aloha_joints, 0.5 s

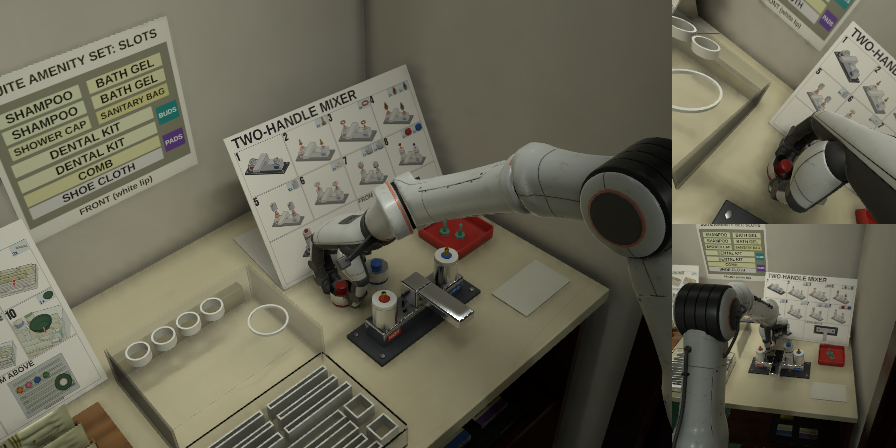R joints 1 26 101 -2 19 -9, 733 18 24, -1 0 -100, 100 2 -1, 38, tips 22 37 176, 34 96 178, 9 96 178, -14 57 88, -30 57 79. Torso joints 408. Base. Camera -11 595 964, 61 -47 -64, -64 -76 -6
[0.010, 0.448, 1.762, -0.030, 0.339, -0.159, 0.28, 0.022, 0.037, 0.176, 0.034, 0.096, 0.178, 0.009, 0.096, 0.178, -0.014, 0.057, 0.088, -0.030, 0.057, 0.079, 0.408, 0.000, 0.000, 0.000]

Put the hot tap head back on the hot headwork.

[0.009, 0.420, 1.748, -0.051, 0.387, -0.161, 0.17, 0.023, 0.054, 0.172, 0.033, 0.087, 0.176, 0.009, 0.088, 0.175, -0.015, 0.059, 0.081, -0.030, 0.059, 0.073, 0.408, 0.000, 0.000, 0.000]
